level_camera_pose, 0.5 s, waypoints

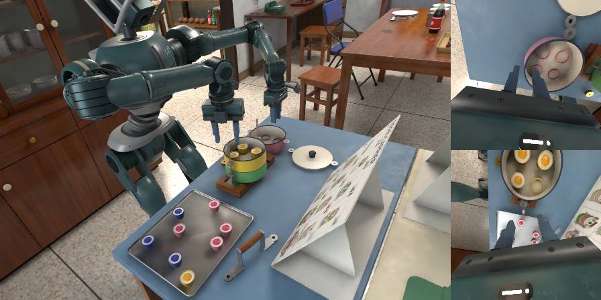R -44 456 711, 0 100 0, 98 0 -19, 47. L 143 577 1022, -1 100 -1, -60 -1 -80, 27. Base. Camera 667, -6 57 82, 99 11 0
R489614428500600500598500481047 L536644506499600499440499420027 B500500500

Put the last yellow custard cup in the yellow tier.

R474633387500600500598500480047
